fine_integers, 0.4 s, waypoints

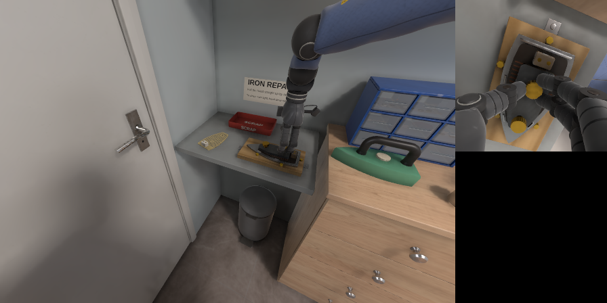R 693 -41 927, -1 -1 -100, -99 -13 1, 12, tips 0 -18 176, 15 17 177, -15 17 178. Base. Camera 138 20 1301, 75 23 -62, 28 -96 0
69314,-4112,92728,23527,-20686,-6,1235,0,-1783,17574,1517,1663,17691,-1517,1741,17750,0,0,0

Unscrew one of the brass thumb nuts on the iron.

69254,-3719,92789,29804,-9866,0,0,0,29,16778,1517,307,17182,-1517,198,17156,-4,3,5
